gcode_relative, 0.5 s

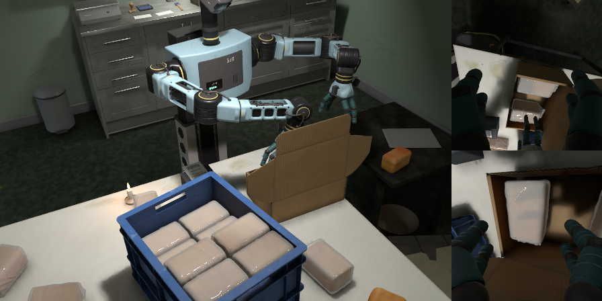R 485 -1 161, -5 -33 -94, 15 93 -33, 98, tips 18 -58 131, 19 57 131, -19 57 131, -19 -57 131. L 458 290 253, 1 -11 -99, 100 7 1, 112, tips 18 66 131, 19 -66 131, -19 -66 131, -19 66 131. Base. Camera 1425 -757 1064, -71 41 -57, 53 85 -6

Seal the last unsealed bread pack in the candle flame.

T1 G91 G1 X-56.0 Y-114.0 Z19.9 A8.8 B2.3 C-13.0 S104.3
T2 G91 G1 X0.5 Y-0.8 Z0.0
